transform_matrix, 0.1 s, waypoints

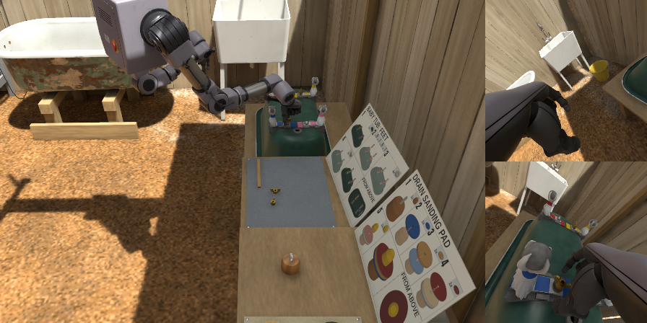R 597 -154 59, 1 0 -100, 84 55 1, 30, tips 15 15 124, 23 78 125, 5 43 74, -11 40 66, -27 38 59. L 439 324 168, 0 0 -100, -62 -79 0, 30, tips 15 -15 125, 23 -77 126, 5 -43 74, -11 -40 66, -27 -38 59. Base. Camera -488 -1484 1111, 42 68 -60, 84 -55 -3
right matrix: -0.547 0.837 0.015 0.597 0.837 0.547 0.004 -0.154 -0.005 0.015 -1.000 0.059; gripper: 0.030; thumb: 0.015 0.015 0.124; index: 0.023 0.078 0.125; middle: 0.005 0.043 0.074; ring: -0.011 0.040 0.066; little: -0.027 0.038 0.059
left matrix: 0.787 -0.617 0.002 0.439 -0.617 -0.787 0.004 0.324 -0.001 -0.005 -1.000 0.168; gripper: 0.030; thumb: 0.015 -0.015 0.125; index: 0.023 -0.077 0.126; middle: 0.005 -0.043 0.074; ring: -0.011 -0.040 0.066; little: -0.027 -0.038 0.059
base: 0.000 0.000 0.000

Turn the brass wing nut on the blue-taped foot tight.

right matrix: -0.550 0.835 0.015 0.593 0.835 0.550 0.003 -0.173 -0.006 0.014 -1.000 0.062; ring: -0.012 0.041 0.065; little: -0.027 0.038 0.060
left matrix: 0.787 -0.617 0.002 0.439 -0.617 -0.787 0.004 0.324 -0.001 -0.004 -1.000 0.168; middle: 0.005 -0.043 0.073; ring: -0.012 -0.040 0.065
